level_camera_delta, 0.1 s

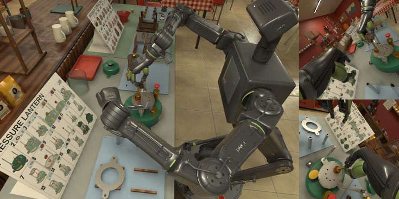R -20 602 707, -2 100 2, -94 -1 -35, 8, tips 15 33 124, 24 57 125, 7 56 125, -10 42 57, -21 41 52. L -107 564 526, -11 92 37, 28 39 -88, 24, tips 15 -20 124, 15 -74 125, 7 -44 74, -10 -40 66, -21 -39 60. Base. Camera 808, 4 71 71, 100 -5 0

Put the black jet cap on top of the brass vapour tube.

R500501500500500500492t502517495i498492497m499492497r500501499l501500500 L500500500500500500499t500500500i500499500m500500500r500500500l501500500 B500500500
